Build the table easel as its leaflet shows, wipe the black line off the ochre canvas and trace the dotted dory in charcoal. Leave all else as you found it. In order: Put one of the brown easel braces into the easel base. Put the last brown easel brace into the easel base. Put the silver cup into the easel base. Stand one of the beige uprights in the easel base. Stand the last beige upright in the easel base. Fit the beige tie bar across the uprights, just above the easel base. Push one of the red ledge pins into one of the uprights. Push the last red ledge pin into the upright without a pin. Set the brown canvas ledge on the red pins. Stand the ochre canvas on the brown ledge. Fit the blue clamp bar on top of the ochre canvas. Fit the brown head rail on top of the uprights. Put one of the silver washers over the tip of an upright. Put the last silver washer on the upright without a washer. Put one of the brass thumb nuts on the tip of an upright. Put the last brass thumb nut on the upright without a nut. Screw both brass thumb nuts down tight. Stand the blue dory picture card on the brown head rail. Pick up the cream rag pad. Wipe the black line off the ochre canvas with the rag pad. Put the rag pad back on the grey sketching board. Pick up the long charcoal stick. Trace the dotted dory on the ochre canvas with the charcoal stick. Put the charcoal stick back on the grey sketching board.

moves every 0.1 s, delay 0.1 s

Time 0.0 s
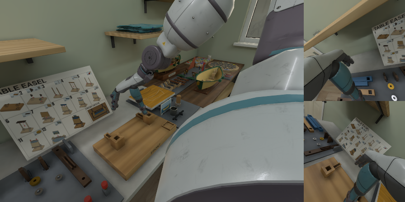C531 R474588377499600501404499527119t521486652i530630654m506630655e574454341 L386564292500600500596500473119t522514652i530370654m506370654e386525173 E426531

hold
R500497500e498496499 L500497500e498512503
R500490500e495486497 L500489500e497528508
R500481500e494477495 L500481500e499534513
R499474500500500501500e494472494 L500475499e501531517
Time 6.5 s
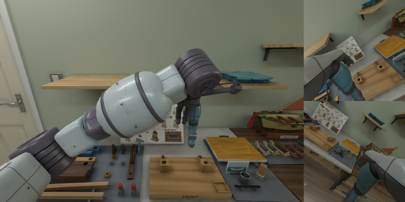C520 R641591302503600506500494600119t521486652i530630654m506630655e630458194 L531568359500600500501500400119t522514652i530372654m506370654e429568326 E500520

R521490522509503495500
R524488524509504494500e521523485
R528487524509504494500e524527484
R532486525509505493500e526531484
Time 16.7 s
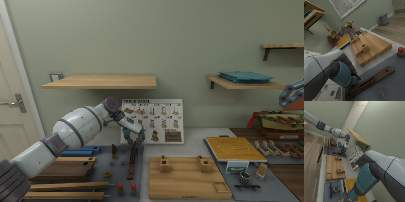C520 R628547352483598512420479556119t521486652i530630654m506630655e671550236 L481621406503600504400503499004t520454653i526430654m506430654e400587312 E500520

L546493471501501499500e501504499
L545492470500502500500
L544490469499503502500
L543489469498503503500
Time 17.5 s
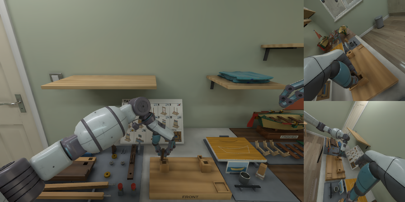C520 R628547352483598512420480556119t521486652i530630654m506630655e671550236 L517613381495600500400495506004t520454653i526430654m506430654e410585317 E500520

L550489487497501503500e538489514
L552493496e542492513
L551497507500499499500e544494511
R500500500 L549499516501498497500e544495509
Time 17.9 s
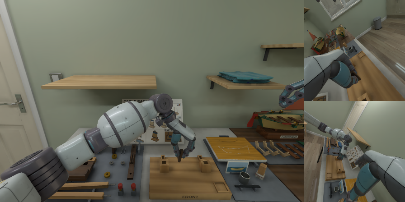C520 R628547352483598512420480556119t521486652i530630654m506630655e671550236 L538610378493600497400493506004t520454653i526430654m506430654e427581323 E500520

L547501522501497496500e545494507
L546503525502497496500
L545502526503497496500t505466485
L541504523503497496500
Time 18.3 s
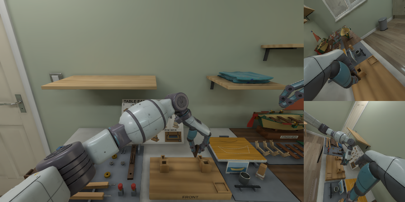C520 R628547352483598512420480556119t521486652i530630654m506630655e671550236 L558611388497600498400497502004t520454653i526430654m506430654e447578325 E500520

L528509516502497497500
L514514509
L503511505
hold
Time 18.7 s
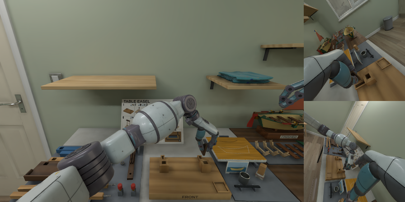C520 R628547352483598512420479556119t521486652i530630654m506630655e671550236 L566615392500600499400500500004t520454653i526430654m506430654e456579325 E500520

hold
hold
L501500500501500500500
hold
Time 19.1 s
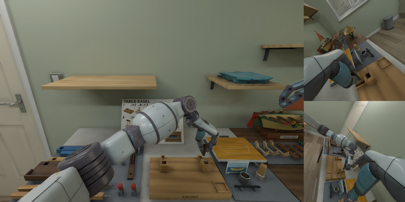C520 R628547352483598512420479556119t521486652i530630654m506630655e671550236 L566615393500600500400500500004t520454653i526430654m506430654e455579325 E500520

L500500500
hold
hold
hold
L499502499499503498500
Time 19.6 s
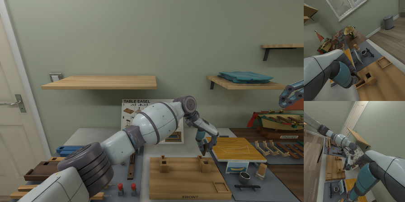C520 R628547352483598512420479556119t521486652i530630654m506630655e671550236 L566615393500600500400500500004t520454653i526430654m506430654e455579325 E500520

L498504498498506496500
L498506498498507495500
L498506499498506496500
L499510499499504498500
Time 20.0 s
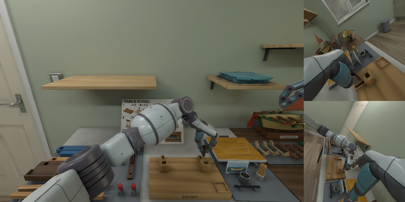C520 R628547352483598512420479556119t521486652i530630654m506630655e671550236 L565616392505600498400506508004t520454653i526430654m506430654e456582324 E500520

L500514500
L500518499
L500517500
L500510500e499502500
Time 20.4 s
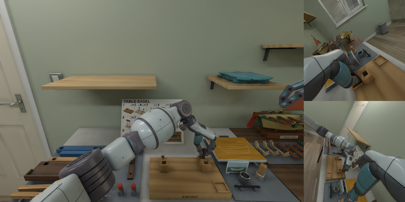C520 R628547352483598512420479556119t521486652i530630654m506630655e671550236 L565622392506600497401507510004t520454653i526430654m506430654e456586323 E500520

L500503500
hold
hold
hold
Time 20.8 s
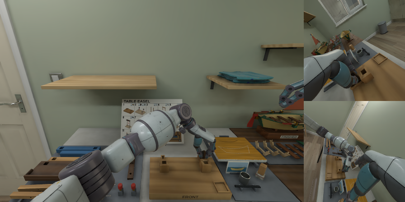C520 R628547352483598512420479556119t521486652i530630654m506630655e671550236 L565624392506600497401507510004t520454653i526430654m506430654e456585323 E500520

L500500501
L499500501500499501500
hold
hold
L500502500
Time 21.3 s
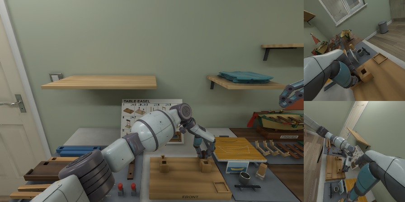C520 R628547352483598512420479556119t521486652i530630654m506630655e671550236 L565624392505600498401506509004t520454653i526430654m506430654e456585323 E500520

L500504500
L500506500
L500505500
L500505500t504466485i503523490m501512494
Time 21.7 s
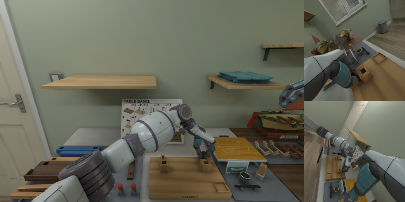C520 R628547352483598512420479556119t521486652i530630654m506630655e671550236 L565625392506600498401506509004t520454653i526430654m506430654e456586323 E500520

L500507500
L500509500
L499511501
L499513501
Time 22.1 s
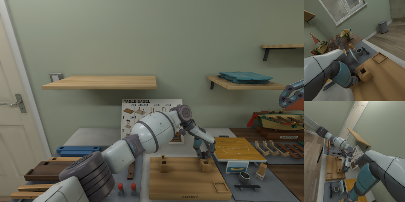C520 R628547352483598512420479556119t521486652i530630654m506630655e671550236 L565626392506600498401506509003t520454653i527430654m506431654e456587323 E500520

L499512501
L500512501
L500512501
hold
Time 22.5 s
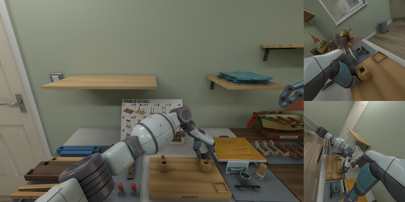C520 R628547352483598512420479556119t521486652i530630654m506630655e671550236 L565628392506600498401506509003t521454653i527430654m506431654e456588323 E500520

hold
hold
L500506501498500500500
L500504502497500500500
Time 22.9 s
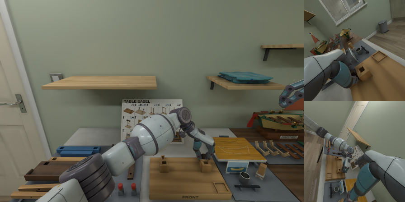C520 R628547352483598512420479556119t521486652i530630654m506630655e671550237 L565628392506600498401506509003t521454653i527430654m506431654e456588323 E500520

L500501502496500500500
L500499502497500500500
L500499501498500500500
hold
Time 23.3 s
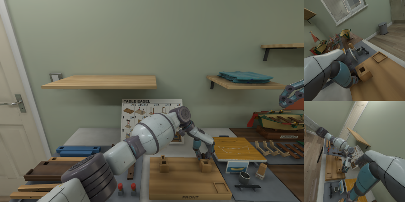C520 R628547352483598512420479556119t521486652i530630654m506630655e671550236 L565628392506600493401507508003t521454653i527430654m506431654e458587323 E500520

L500501500
L500503500
L500505500
L500507500
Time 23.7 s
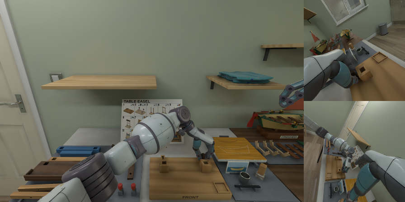C520 R628547352483598512420479556119t521486652i530630654m506630655e671550236 L565628392506600493401507508003t521454653i527430654m506431654e458587323 E500520

L500508500
L500509500
L500511501
L500512501
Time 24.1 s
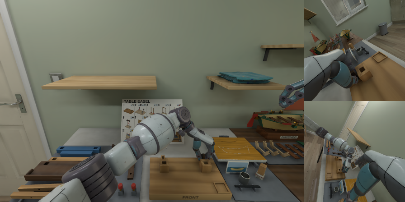C520 R628547352483598512420479556119t521486652i530630654m506630655e671550237 L565628392507600494401507508003t521454653i527430654m506431654e458587323 E500520

L500513501t505465484i502522490m500511495
hold
hold
hold
